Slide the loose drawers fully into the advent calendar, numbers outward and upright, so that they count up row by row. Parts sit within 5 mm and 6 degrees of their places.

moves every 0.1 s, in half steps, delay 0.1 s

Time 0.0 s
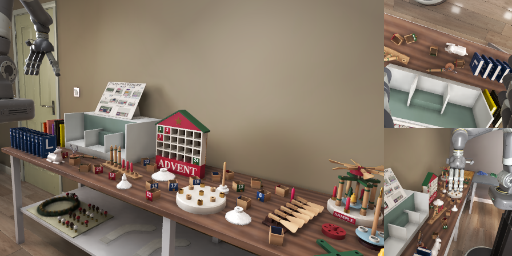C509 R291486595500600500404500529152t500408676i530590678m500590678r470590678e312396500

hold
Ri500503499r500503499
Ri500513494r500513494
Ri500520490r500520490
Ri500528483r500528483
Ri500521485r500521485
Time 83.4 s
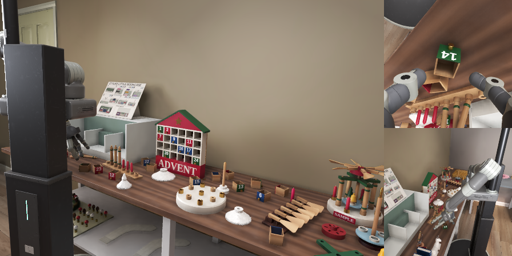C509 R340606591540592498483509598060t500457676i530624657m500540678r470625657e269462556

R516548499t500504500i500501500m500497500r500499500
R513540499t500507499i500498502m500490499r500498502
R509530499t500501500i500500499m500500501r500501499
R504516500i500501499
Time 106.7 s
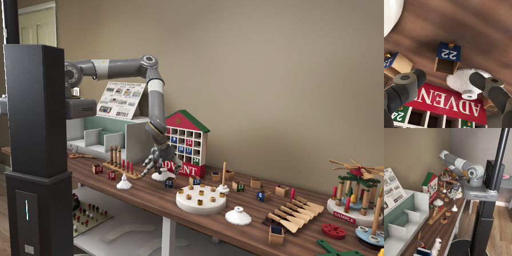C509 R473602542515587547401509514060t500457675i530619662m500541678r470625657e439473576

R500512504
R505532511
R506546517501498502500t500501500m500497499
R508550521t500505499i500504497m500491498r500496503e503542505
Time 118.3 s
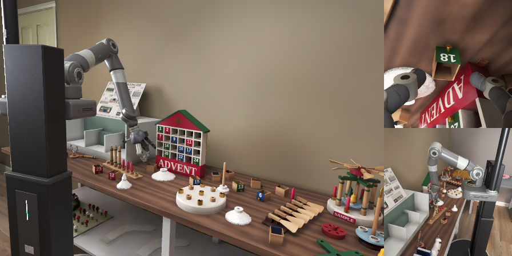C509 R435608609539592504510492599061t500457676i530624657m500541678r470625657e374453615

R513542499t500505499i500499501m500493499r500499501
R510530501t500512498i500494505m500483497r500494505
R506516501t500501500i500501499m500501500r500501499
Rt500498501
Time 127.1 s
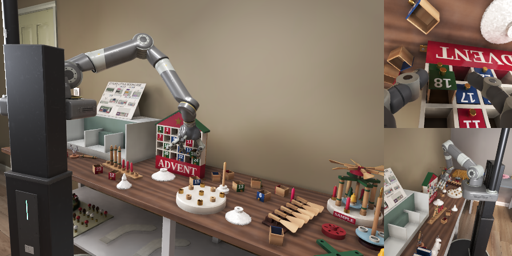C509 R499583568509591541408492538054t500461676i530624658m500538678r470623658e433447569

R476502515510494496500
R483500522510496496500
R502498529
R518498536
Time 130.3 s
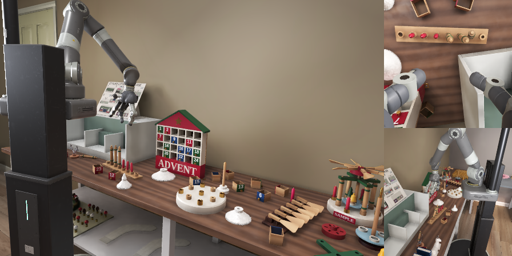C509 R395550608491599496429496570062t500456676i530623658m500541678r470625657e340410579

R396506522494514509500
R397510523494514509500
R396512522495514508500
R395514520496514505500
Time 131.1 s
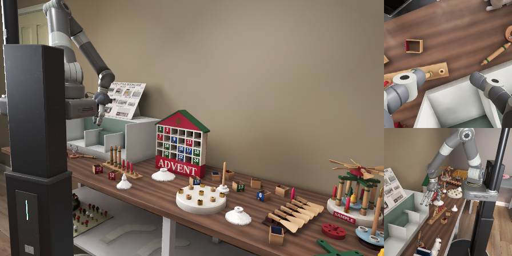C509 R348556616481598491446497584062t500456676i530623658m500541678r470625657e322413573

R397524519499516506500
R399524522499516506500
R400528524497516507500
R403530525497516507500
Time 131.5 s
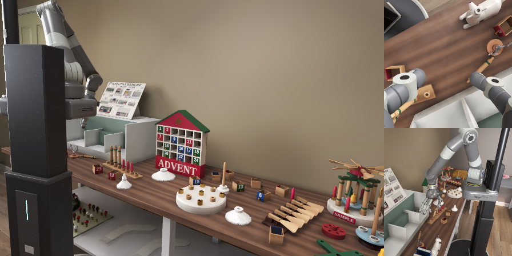C509 R325562621477597491457498590062t500456676i530623658m500541678r470625657e313417573

R402532528499518506500
R404536531500520507500
R409540535500522507500
R417546541499524506500
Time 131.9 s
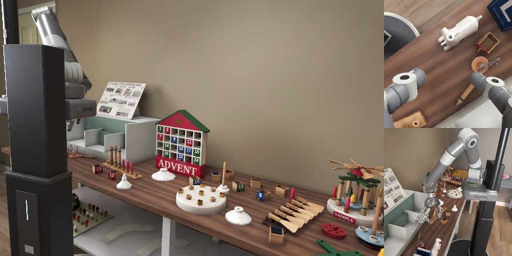C509 R304570627472596493471498596062t500456676i530623658m500541678r470625657e306424576

R431552547499524506500
R446560554500526507500
R468568562500528507500e485566552
R483574564499528506500
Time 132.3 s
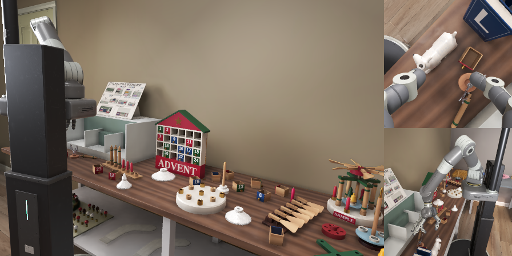C509 R291581637468595496487500599062t500456676i530623658m500541678r470625657e300437585

R489574558500524504500
R492570547502520503500
R493556528502512503500
R496538512
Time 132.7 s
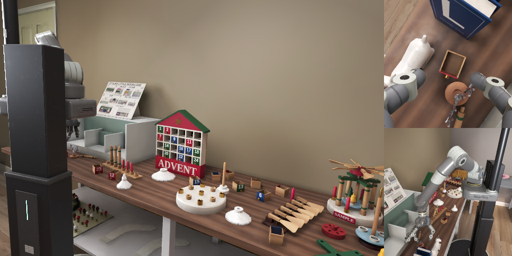C509 R288597648466594500504501600062t500456676i530623658m500541678r470625657e300451594

R499518506503502501500
hold
R503500501
hold
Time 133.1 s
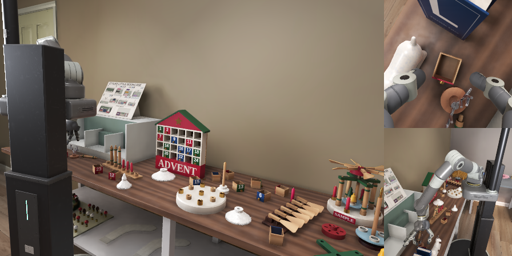C509 R287601649465594502505500600062t500456676i530623658m500541678r470625657e300453595

hold
hold
R496522500
R489544502499500498500m500499500
R487554501t500504500i500500499m500494499r500498502e485548509
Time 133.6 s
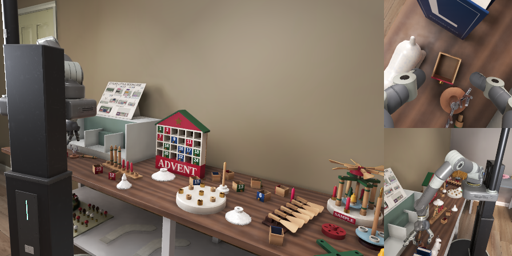C509 R287604649466594502506500600062t500456676i530623658m500541678r470625657e299457597

R487550501t500503500i500501498m500497500r500500501
R488542500t500507499i500501499m500490498r500498502
R494532501t500501500i500504496m500499500r500500499
R497516502m500502500
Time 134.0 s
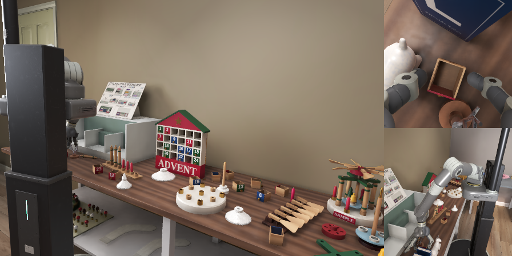C509 R284614649466594501505501600051t500461675i530620661m500534677r470623659e297465599

Rr500504497
R499498498i500503497r500503497
Rt500504500i500505495m500496500r500504496
R500500500t500512500m500489500
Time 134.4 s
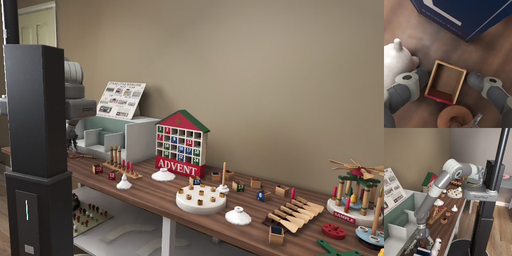C509 R284616649466594501505501600054t500460676i530619662m500537678r470623658e297465599

Rm500489500r500501499
Rt500512500m500489500
Rt500504499i500505496m500491498r500499501
Rt500515494i500502498m500473490r500494505
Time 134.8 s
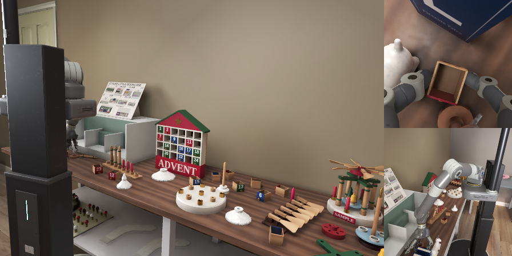C509 R284615649466594501505500600041t500468677i530619662m500532679r470624657e297465599

Rt500525489i500498502m500458480r500493506
Rt500529488i500493505m500455478r500492506
Rt500530488i500493505m500454478r500492506
Rt500529489i500493505r500492506
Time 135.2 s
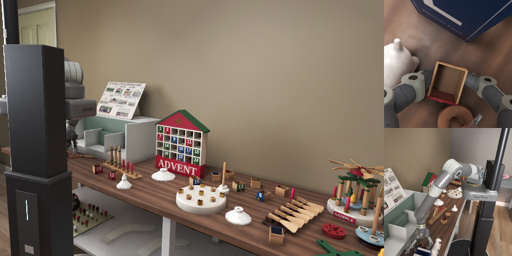C509 R284616649466594501505501600038t500469675i530615665m500530678r470617663e297466599

Ri500492505r500492505
Ri500492505r500492505
Ri500493504r500492505
R500496500i500494503r500492505
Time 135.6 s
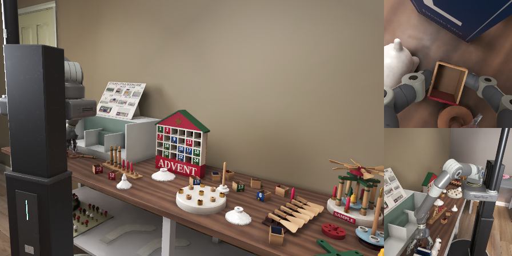C509 R284616649466594501505501600038t500469675i530606671m500530678r470607670e297466599

R500478500i500495503r500492504
R501454497i500495502r500493504
R505428490500498500500i500496502r500494503
R510412482500494500500e502426466
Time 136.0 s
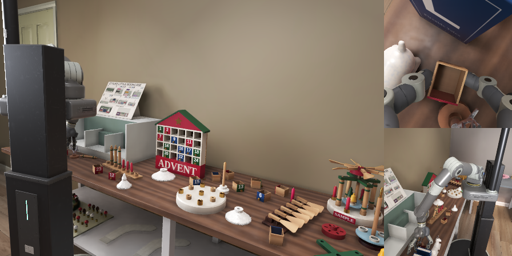C509 R284606648466594501505500600038t500469675i530598675m500530678r470597675e298457596

R520408464500490500500i500496501e505418459
R528416445501488502500e514416458
R540430431501484502500
R550446420498482501500
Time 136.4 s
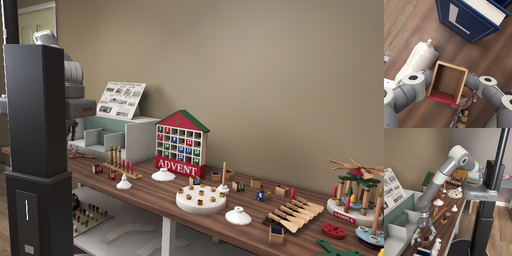C509 R289590640465594500498499600038t500469675i530594676m500530678r470595676e300439587

R562466417498482501500
R571488421500484500500e521468489
R577514427500486500500e513494506
R574536433499490498500
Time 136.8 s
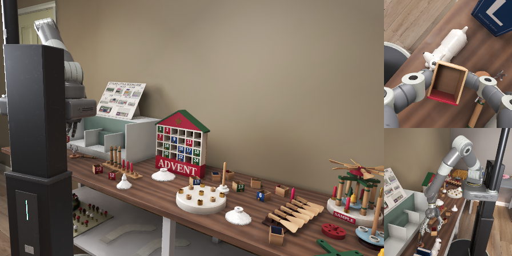C509 R305585620465593497484498599038t500469675i530594676m500530678r470595676e305432585

R568558439501494497500
R559572447501496497500
R548584459499496498500e491580555
R533588470499498498500e485590549
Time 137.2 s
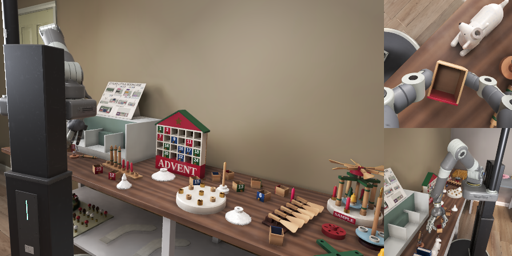C509 R318600609466594495480498598038t500469675i530594676m500530678r470595676e306444595

R518578484e488578538
R509560492502500499500
R503540498
R501528497
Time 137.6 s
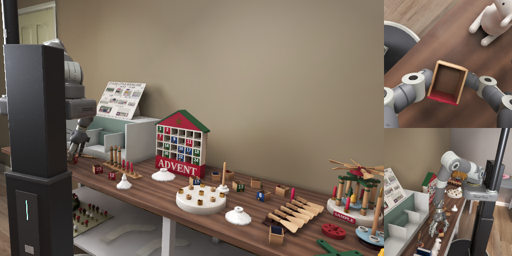C509 R320613606467594495480498598038t500469675i530594676m500530678r470595676e304458602

R500514500
hold
hold
Rt500515496m500475492
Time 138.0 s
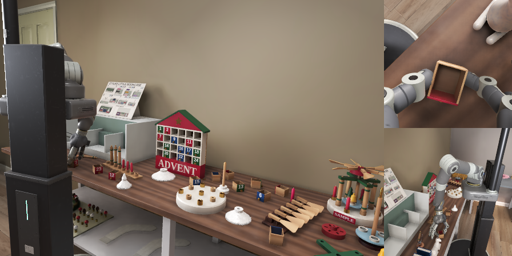C509 R320616606467594496480497598038t500469675i530594676m500530678r470595676e304460602

Rt500501500m500499500
Rt500498500m500501500
Rt500497500m500502500
Rt500496500m500502500
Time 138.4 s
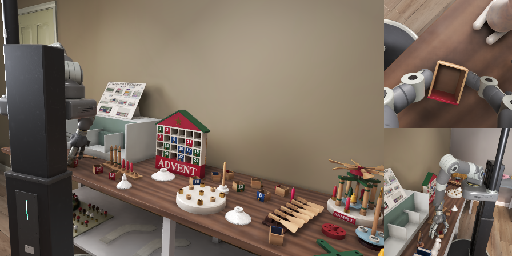C509 R320616606467594496480497598044t500467675i530594676m500533678r470595676e304460602

Rt500492500i500509496m500507500r500508496
Rt500492500i500519490r500517491
Rr500517490
Ri500516489r500516489
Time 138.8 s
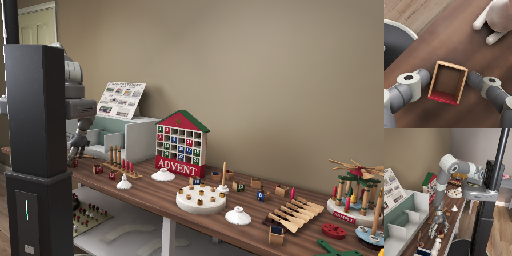C509 R320616606467594496480497598056t500460675i530607670m500539678r470607671e304460602

Ri500513490r500513490
Ri500511492r500511491
hold
Ri500503498
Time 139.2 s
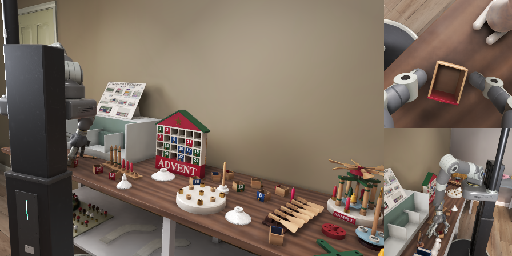C509 R320616606467594496480497598059t500458675i530624658m500540678r470623658e304460602

hold
Rr500501499
R504484502500498500500
R511458503i500501499e503462486
R519436505501492497500e503442475
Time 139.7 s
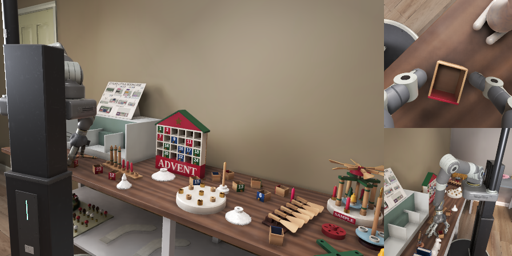C509 R321613607467594496479497598059t500458675i530624658m500540678r470624657e305456601

R523420507500480496500e503428463
R524424509501472494500e498434459
R521442508500468493500e491454463
R515460509500466493500e484472470
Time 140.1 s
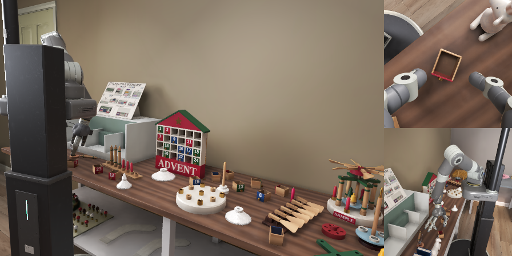C509 R326597608471595492464497593059t500458675i530623658m500540678r470624657e304443593

R511472510502466492500
R509482506503466493500
R509488506503464493500
R508490509505464492500
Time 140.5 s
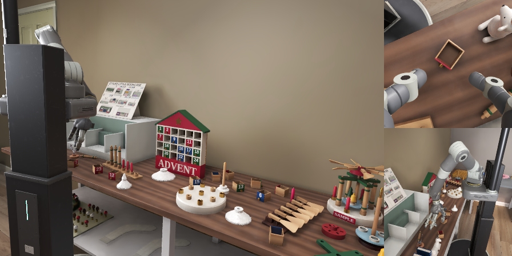C509 R329591609479597487441498581059t500458675i530623658m500540678r470624657e301440588

R505494509506464494500
R506496506506464494500e476506480
R506496506506464494500e473508479
R506496506506464494500
